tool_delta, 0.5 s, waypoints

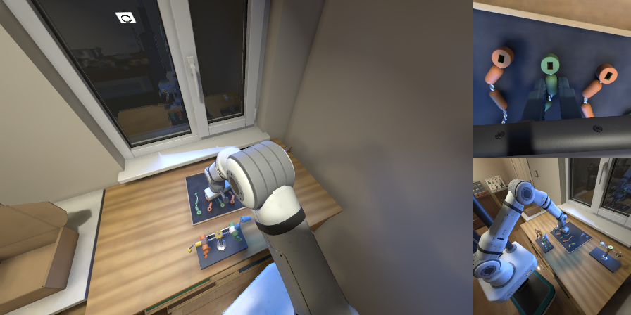R -85 725 380, 0 100 0, -83 0 -56, 15. Base. Head 52 47. Camera 1547, 0 73 68, 100 0 0

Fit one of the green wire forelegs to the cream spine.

R500499489499500501485 B500500500 E500500
